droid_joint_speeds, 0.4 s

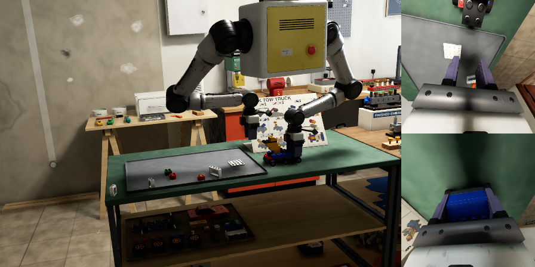R joints 17 45 -93 120 16 -76 9, 142 -169 864, 0 0 -100, -98 18 0, 63. L joints 46 24 -110 129 35 -90 12, 176 51 972, 0 0 -100, -98 18 0, 36. Torso joints 564. Camera -1247 892 1436, 89 -37 -26, -40 -92 -6

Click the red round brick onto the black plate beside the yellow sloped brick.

[0.00, 0.00, 0.00, 0.00, 0.00, 0.00, 0.00, 0.43, 0.10, 0.68, -0.20, 0.12, -0.20, 0.45, -0.31, 0.54, 0.001]
